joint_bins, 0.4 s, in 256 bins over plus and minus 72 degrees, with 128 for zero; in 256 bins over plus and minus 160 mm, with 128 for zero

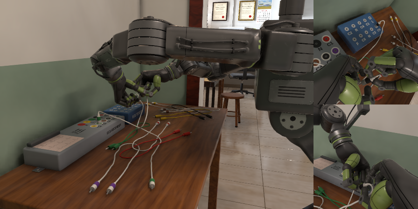R joints 62 40 -71 122 22 -55 89, 495 -1 139, 25 57 -79, 93 9 36, 1, tips 18 35 107, 19 57 108, 6 45 62, -10 42 56, -22 41 51. L joints 95 25 -105 71 138 -64 27, 485 6 126, -74 -43 -52, -68 46 57, 13, tips 18 -27 106, 18 -67 107, 6 -43 73, -10 -41 62, -21 -39 57. Torso joints 336. Base. Camera 133 888 333, 31 -92 -23, -95 -32 1

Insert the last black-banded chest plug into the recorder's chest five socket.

129 128 128 127 129 128 127 0 128 128 128 128 128 128 128 128 128 128 128 128 128 128 128 130 129 129 124 127 122 126 34 128 128 128 128 128 128 128 128 128 128 128 129 128 128 129 128 128 128 128
